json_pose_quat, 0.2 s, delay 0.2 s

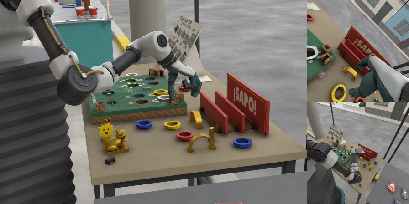R 432 -415 118, 0 0 -100, 94 -33 0, 67, tips 15 6 125, 24 88 126, 6 88 125, -10 40 66, -22 39 59. Base. Camera -633 -1517 600, 61 73 -31, 76 -65 -4
{"arm": {"position": [0.432, -0.415, 0.118], "rotation": [0.001, -0.816, -0.577, -0.001], "gripper": 0.067, "thumb": [0.015, 0.006, 0.125], "index": [0.024, 0.088, 0.126], "middle": [0.006, 0.088, 0.125], "ring": [-0.010, 0.040, 0.066], "little": [-0.022, 0.039, 0.059]}, "base": [0.000, 0.000, 0.000]}

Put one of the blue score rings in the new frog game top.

{"arm": {"position": [0.434, -0.526, 0.111], "rotation": [-0.002, -0.867, -0.499, 0.001], "index": [0.024, 0.088, 0.125], "little": [-0.021, 0.039, 0.059]}}
